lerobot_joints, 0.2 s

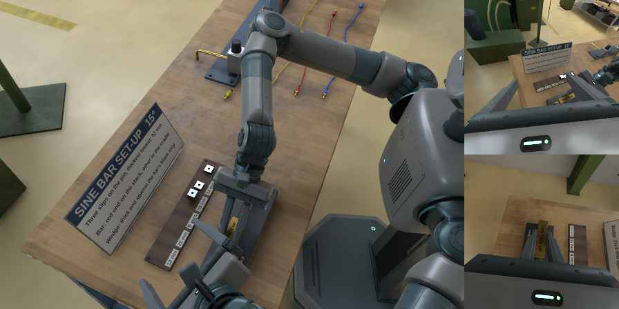R joints 107 10 -96 104 -92 51 30, 555 201 994, 20 55 -81, 94 -34 0, 24. L joints 77 55 -25 99 -84 92 13, 641 330 1203, 53 -60 -60, -59 -77 24, 128. Torso joints 601. Base. Camera 519 554 1834, 5 -58 -81, -100 -8 0
{"right_j1.pos": 106.6, "right_j2.pos": 9.9, "right_j3.pos": -95.6, "right_j4.pos": 104.2, "right_j5.pos": -92.2, "right_j6.pos": 50.9, "right_j7.pos": 29.7, "right_grip.pos": 19, "left_j1.pos": 77.1, "left_j2.pos": 54.6, "left_j3.pos": -24.8, "left_j4.pos": 99.4, "left_j5.pos": -83.6, "left_j6.pos": 92.2, "left_j7.pos": 12.8, "left_grip.pos": 100, "t1.pos": 600.6, "forward.pos": 0.0, "left.pos": 0.0, "turn_left.pos": 0.0}

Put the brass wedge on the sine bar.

{"right_j1.pos": 105.9, "right_j2.pos": 9.4, "right_j3.pos": -96.3, "right_j4.pos": 104.5, "right_j5.pos": -93.7, "right_j6.pos": 49.8, "right_j7.pos": 30.6, "right_grip.pos": 0, "left_j1.pos": 77.3, "left_j2.pos": 54.5, "left_j3.pos": -24.9, "left_j4.pos": 99.4, "left_j5.pos": -83.6, "left_j6.pos": 92.3, "left_j7.pos": 12.9, "left_grip.pos": 100, "t1.pos": 599.4, "forward.pos": 0.0, "left.pos": 0.0, "turn_left.pos": 0.0}
